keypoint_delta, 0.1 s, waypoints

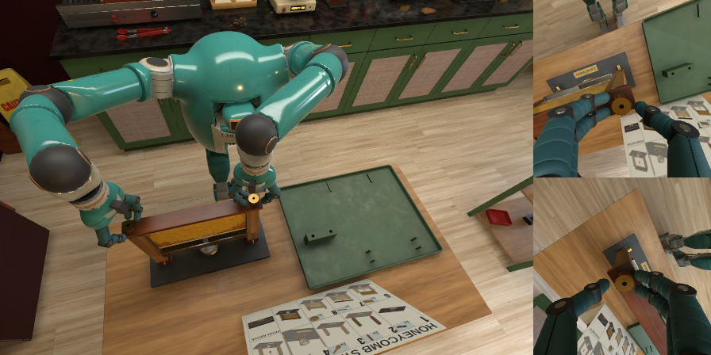R -286 572 214, 0 100 0, 19 -1 98, 34, tips 0 -26 146, 12 25 146, -12 25 146. L 1 574 293, 0 100 -1, 99 0 -12, 33, tips 0 26 145, 12 -25 146, -12 -24 146. Base. Camera 1742, 5 85 53, 100 -6 0

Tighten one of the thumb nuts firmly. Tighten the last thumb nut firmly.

R501501501534500511465500491t500500500i500500500m500500500 L501501502493500537502499462t500500500i500500500m500500500 B500500500
